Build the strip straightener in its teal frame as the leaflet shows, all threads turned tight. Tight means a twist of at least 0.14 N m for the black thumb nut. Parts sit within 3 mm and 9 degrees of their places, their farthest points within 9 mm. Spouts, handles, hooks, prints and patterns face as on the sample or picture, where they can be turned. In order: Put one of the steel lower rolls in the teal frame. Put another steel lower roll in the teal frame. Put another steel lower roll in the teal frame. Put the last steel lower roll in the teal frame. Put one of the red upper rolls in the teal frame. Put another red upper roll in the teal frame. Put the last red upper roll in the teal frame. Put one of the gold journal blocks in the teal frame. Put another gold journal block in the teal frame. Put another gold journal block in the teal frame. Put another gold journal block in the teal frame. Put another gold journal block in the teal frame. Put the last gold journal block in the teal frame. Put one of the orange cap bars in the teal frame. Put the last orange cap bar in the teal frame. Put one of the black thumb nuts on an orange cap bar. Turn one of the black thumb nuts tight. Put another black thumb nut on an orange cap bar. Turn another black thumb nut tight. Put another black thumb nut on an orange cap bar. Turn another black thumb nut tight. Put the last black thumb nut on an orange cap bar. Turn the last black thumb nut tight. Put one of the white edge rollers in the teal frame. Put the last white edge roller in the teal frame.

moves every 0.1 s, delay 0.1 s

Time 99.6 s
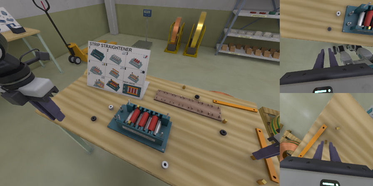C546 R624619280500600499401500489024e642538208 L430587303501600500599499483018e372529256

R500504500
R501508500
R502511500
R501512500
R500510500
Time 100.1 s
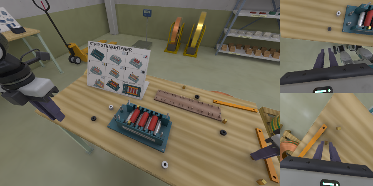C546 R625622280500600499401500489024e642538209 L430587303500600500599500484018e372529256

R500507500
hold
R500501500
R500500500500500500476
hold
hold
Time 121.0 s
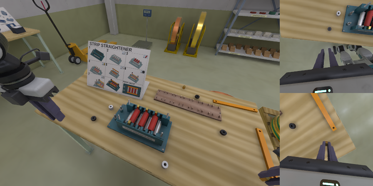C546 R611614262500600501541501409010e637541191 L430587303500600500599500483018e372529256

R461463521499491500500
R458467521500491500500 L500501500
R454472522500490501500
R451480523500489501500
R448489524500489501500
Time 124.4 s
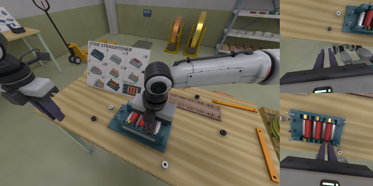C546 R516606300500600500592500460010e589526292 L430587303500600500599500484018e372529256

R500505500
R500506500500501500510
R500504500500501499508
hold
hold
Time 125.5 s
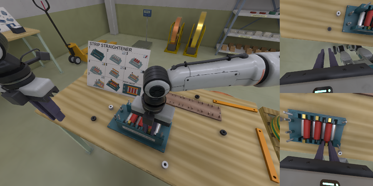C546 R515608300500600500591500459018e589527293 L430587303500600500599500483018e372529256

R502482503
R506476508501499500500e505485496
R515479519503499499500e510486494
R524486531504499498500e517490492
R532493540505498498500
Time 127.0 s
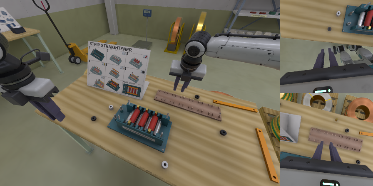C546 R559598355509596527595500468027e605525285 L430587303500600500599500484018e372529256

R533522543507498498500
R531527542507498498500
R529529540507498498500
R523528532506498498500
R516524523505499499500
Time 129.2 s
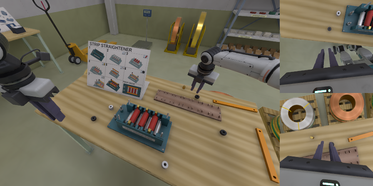C546 R594618370517597518569501428024e603537287 L430587303500600500599500483018e372529256

R510500484493534511500
R505500489494533512500
R502500494496532512500
R499500499498533512500
R495499505499533513500
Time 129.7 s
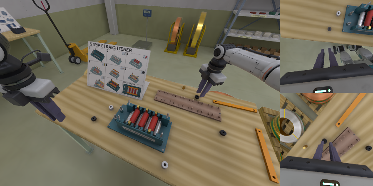C546 R597618363500600501512501401024e601540288 L430588303500600500599500483018e372529256

R492499511501533513500
R488499517503533512500
R486499521505533512500
R484498527507533512500e509501497
R482497531508533511500
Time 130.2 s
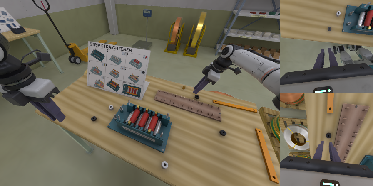C546 R591617371478597513449500414024e599544288 L430587303500600500599500483018e372529256

R480498533508531509500
R481499532508526507500
R488502522506517504500
R494504510503508502500
R498504504501503501500
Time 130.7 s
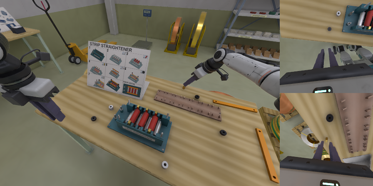C546 R583617386477591535416500445024e600545288 L430587303500600500599500484018e372529256

R499503503501502500500
hold
R500501500500500500500
hold
hold
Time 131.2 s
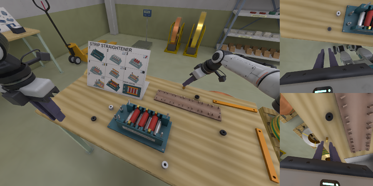C546 R582618387478590537415500447024e600546288 L430587303500600500599500483018e372529256

hold
R500496500501499501500
R499494501503498502500
R498495502506495504500
R497498502509492506500
R498502502507493505500
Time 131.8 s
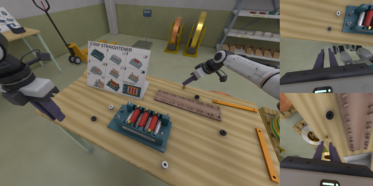C546 R582616388473588540417500444024e603546286 L430587303500600500599500483018e372529256

R499504501504497503500
R499503501
R500502500
R500501500500499500500
hold
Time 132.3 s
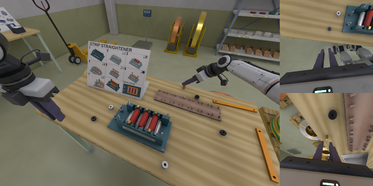C546 R581618388466583545421500439024e606549284 L430587303500600500599500484018e372529256

hold
hold
R500503500
R500507500
R500511500
R500512500500499500500
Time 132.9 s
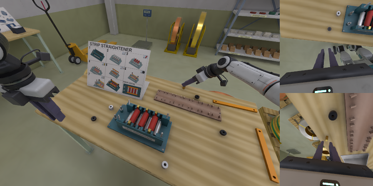C546 R581619388466583544421500438024e605550284 L430587303500600500599500483018e372529256

R500510500
R500506501
hold
R500501500
R500501500500500500476
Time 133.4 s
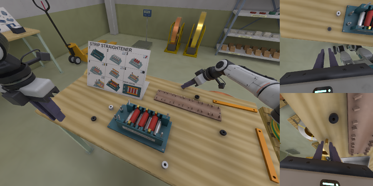C546 R581623388465583544422500437024e603553285 L430587303500600500599500483018e372529256

hold
hold
hold
hold
hold
R500496500
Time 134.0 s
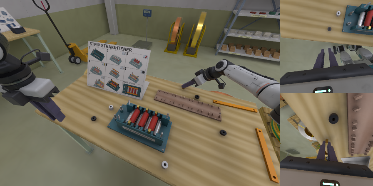C546 R581624388465583544422500438010e603553285 L430587303500600500599500483018e372529256

R499490499
R495477494500496500500
R489465489500492500500e516481494
R480459481500486500500e517478493
R471460471500480500500e517482491
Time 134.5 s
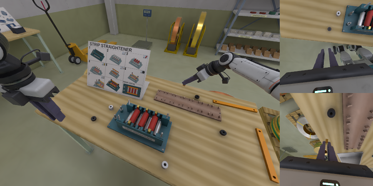C546 R577612385462583541427501431010e607548283 L430587303500600500599500483018e372529256

R465466464499475501500e512486492
R461474460499472501500
R458485458499470501500
R457494455500468500500
R456499454500468500500
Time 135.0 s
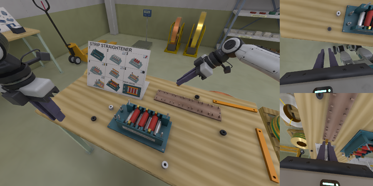C546 R557598364447583518470501405010e613541280 L430587303500600500599500484018e372529256

R457500454499468501500e491501506
R458500454499468501500
R459500454500468500500
R459500454500469500500
R460500455499469500500
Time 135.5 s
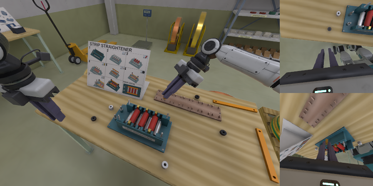C546 R534598338447583484530501405010e608543283 L430587303500600500599500483018e372529256

R461500455499469500500e472500516
R462500456500469500500e471497515
R463500456500469500500e467498515
R464500458499470500500
R470500466500475500500
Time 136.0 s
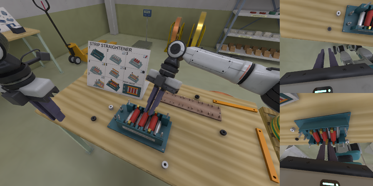C546 R512597313466583456579500439010e593543291 L430587303500600500599500483018e372529256

R477502474500481500500
R487507485500489501500
R495512494
R499511499
R501507500500500500500
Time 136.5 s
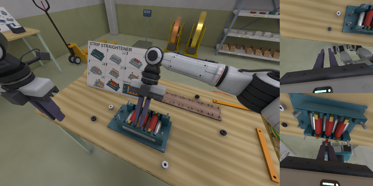C546 R504601303477583449592501460010e581545295 L430587303500600500599500483018e372529256

R500504501
R500503501
hold
hold
hold
hold
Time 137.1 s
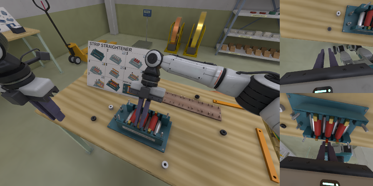C546 R504603304477583449592501460010e580546295 L430587303500600500599500483018e372529256

hold
R500500500
R501501500499500499500
R501502500
R500503500
R500503500
R500503500
R500504500
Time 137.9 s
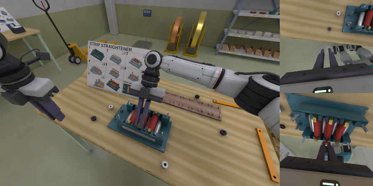C546 R504604304478583448592499460010e580547295 L430587303500600500599500483018e372529256

R500505500
R500506500500500500510
R500504500500500500508
R500502500
hold
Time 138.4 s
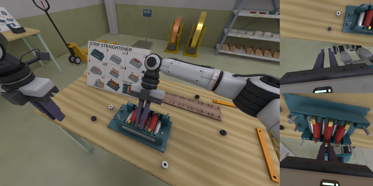C546 R504606304478583448592499460010e580548294 L430587303500600500599500483018e372529256

hold
hold
R500495500e502493500
R501490500500500500516
R504483499
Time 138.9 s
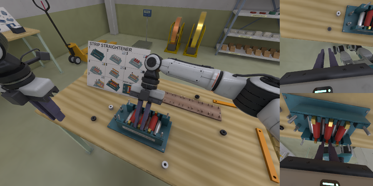C546 R504606304478583448592499460018e580547294 L430587303500600500599500483018e372529256

R511479499501501500500
R527484497503501499500
R543493494505500498500
R554498493506500497500e547491483
R559500492506500497500e550490477
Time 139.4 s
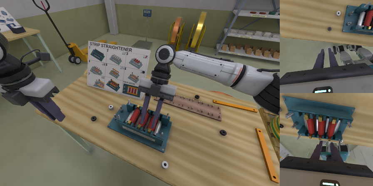C546 R516598302479585453591500459034e592543292 L430587303501600500599499483018e372529256

R560501492506500497500e549493472
R561501492507500496500e545494469
R561501492507500496500e544494464
R561501492506499497500e539496462
R561501492506499496500e535496460
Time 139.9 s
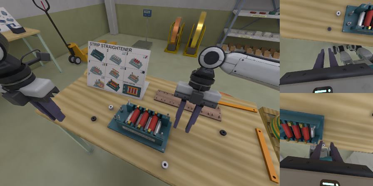C546 R549599298483592465591501458034e619539275 L430587303501600500599499483018e372529256

R561501492506500496500e531495458
R561501492506500496500e528496455
R561500492507500496500e524496453
R561501492507500496500
R560503492506500497500
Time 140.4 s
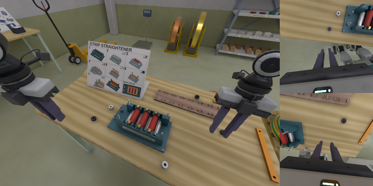C546 R583599293489597477591500459034e636537250 L430587303501600500599499483018e372529256

R559508493506500497500
R559514493507500496500
R557521493506501496500
R554526493506501496500
R553530493506500497500
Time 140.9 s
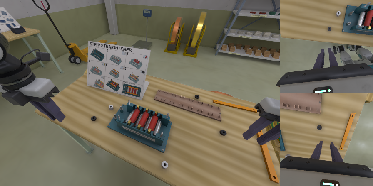C546 R616605289495599490591500458034e642537225 L430587303501600500599499483018e372529256

R551530494506500497500
R543528495505500497500
R531524496504500497500
R517515498503500498500
R506507499
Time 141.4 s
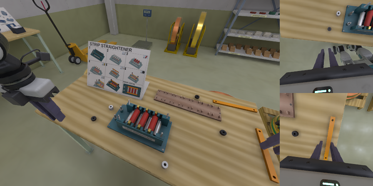C546 R641621286500600499591500458034e642536214 L430587303501600500599499484018e372529256

R501502501
R500501501
R500501500
hold
hold
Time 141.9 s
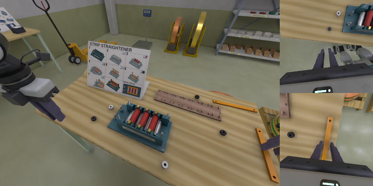C546 R642623286500600500591500458034e642536213 L430587303500600500599500483018e372529256

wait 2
R500503500
R500506500
R500509500
R500511501
R499509500
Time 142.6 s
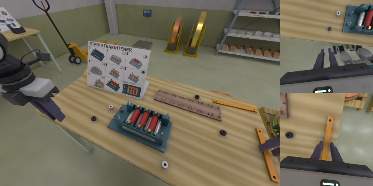C546 R642626286500600500591500458034e643536214 L430587303500600500599500483018e372529256

R499505500
R500502500
R500501500
hold
R500500500500500500466
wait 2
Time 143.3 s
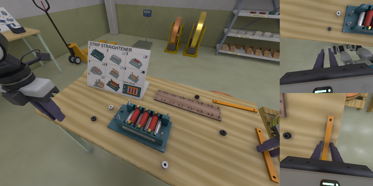C546 R642628286500600500591500458034e643537214 L430587303500600500599500483018e372529256

hold
hold
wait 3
R499496500
R498490501
R494476503500502500500
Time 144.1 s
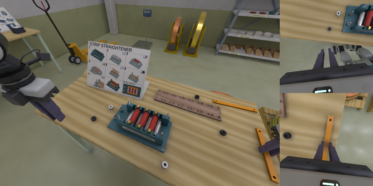C546 R642628286500600500591500458020e642537214 L430587303500600500599500483018e372529256

R486464505500505500500
R475457508500509500500
R466456511500512500500
R460459513500513500500
R457464514500515501500
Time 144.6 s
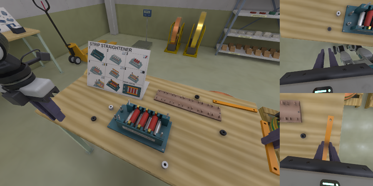C546 R632609289501600500584500446020e643536215 L430587303500600500599500483018e372529256

R453471516500516501500
R449479517500517500500e497498537 Le501500500
R446489517500519500500e495497542
R445496518500519501500e493499544
R444500518500519501500e489500547
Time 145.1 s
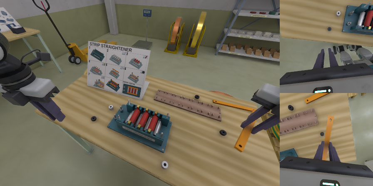C546 R605596298501600500563500423020e641536233 L430587303500600500599500483018e372529256

R444499518500520500500e484499549
R444499518500520500500e479499550
R445499518500519501500e475499548
R445499518501519501500e470498544
R445499517501520501500e466497544
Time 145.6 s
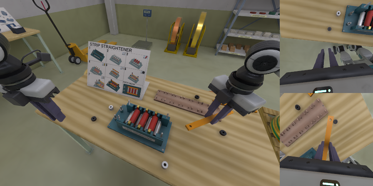C546 R574596308501600500531499405020e631536260 L430588303500600500599500483018e372530256

R444499517500520501500e462497542
R444499518500519500500
R445499518501519500500
R445498518501519501500
R445498518501519501500
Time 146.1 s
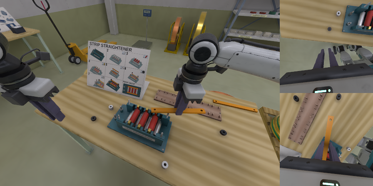C546 R543595318501600499494500400020e609534283 L430587303500600500599500483018e372529256

R446499517501519500500
R454502515501516500500
R464504512501512501500e467499510
R480505507500507501500
R493505503500503501500
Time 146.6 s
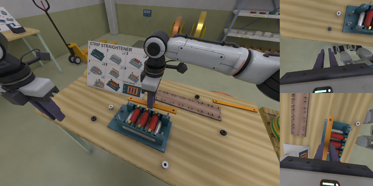C546 R516597326501600500463500407020e584534294 L430587303500600500599500483018e372529256

R499504501
R500502501
hold
R500500500
hold
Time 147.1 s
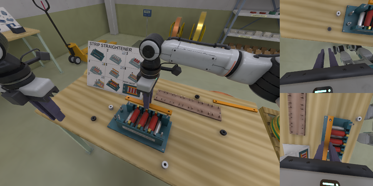C546 R514599327500600500460500408020e582535295 L430587303500600500599500483018e372529256

hold
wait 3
R500499499501501500500
R500500499
R500501500
R500502500
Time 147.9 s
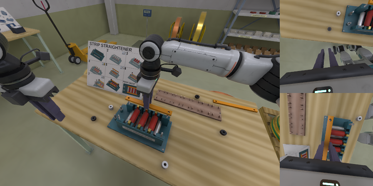C546 R514599327500600500460501409020e582535295 L430587303500600500599500483018e372529256

R500503500
R500503500
R500503500
R500504500
R500505500
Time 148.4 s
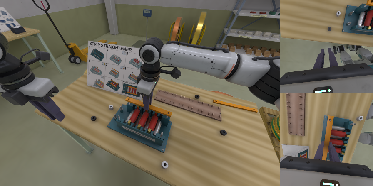C546 R514601327500600500460500409020e582536295 L430587303500600500599500483018e372529256

R500505500
R500504500
R500504499
R500505499500500500510
R500503500500500500508
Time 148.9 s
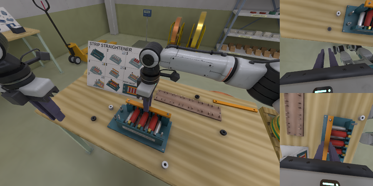C546 R514605327500600500460500409020e582538295 L430587303500600500599500483018e372529256

R500501500
hold
hold
hold
hold
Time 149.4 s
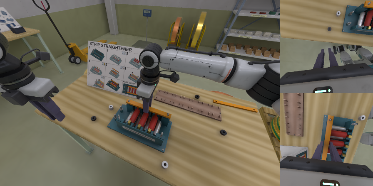C546 R514605327500600500460500409028e582538295 L430587303500600500599500483018e372529256

hold
R500497500
R500493500
R500483500
R500475500
R500471500
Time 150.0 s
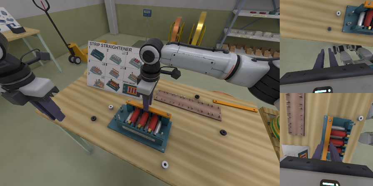C546 R514600327500600500460500409028e582537295 L430587303500600500599500483018e372529256

R500473500e498483500
R500481500
R500490500
hold
R500499500
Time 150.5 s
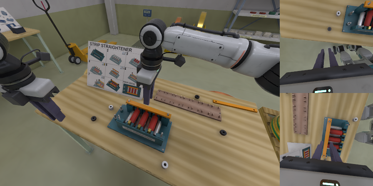C546 R514590327500600500460500409028e582530295 L430587303500600500599500483018e372529256

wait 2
B500500501
B500500511
B500500526
B500500536
R498500500 B500500533
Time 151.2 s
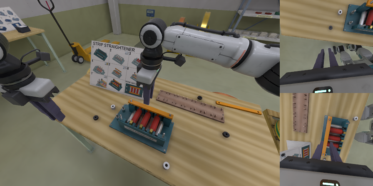C546 R514590327500600500460500409028e582530295 L430587303500600500599500483018e372529256

B500500518
R502500500
hold
hold
hold
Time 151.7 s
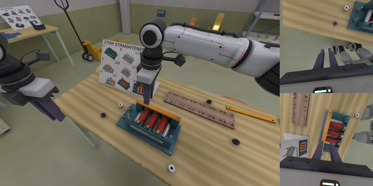C546 R515590327500600500460500409028e582530295 L430587303501600500599500483018e372529256

R504500500500500500506
R512500501
R526500501
R541500502
R552500502
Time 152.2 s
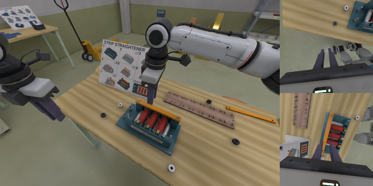C546 R521590327500600501460501409028e587531293 L430587303501600500599499483018e372529256

R557500502
R559500503e541499478
R559500503
R559499503
R559500502
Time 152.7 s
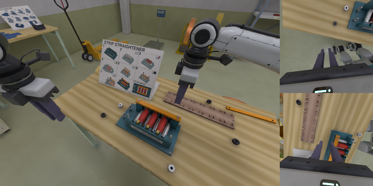C546 R552590329500600501460500409034e610532282 L430587303501600500599499483018e372529256

R559500503
R559500503e525499474
R559501503e521497476
R558502503
R558506503
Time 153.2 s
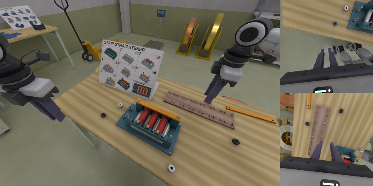C546 R585590330500600500460500409034e626532268 L430587303501600500599499483018e372529256

R557511502
R555518502
R554524503
R553526503
R552527503e503506495
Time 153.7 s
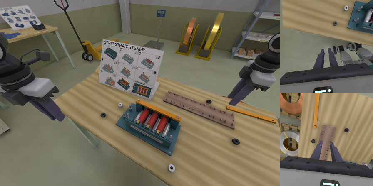C546 R616597332499600500460500409034e632536258 L430587303501600500599499483018e372529256

R552527503e501505498
R552527503e498506504
R552528503500501499500
R550528503
R540526503
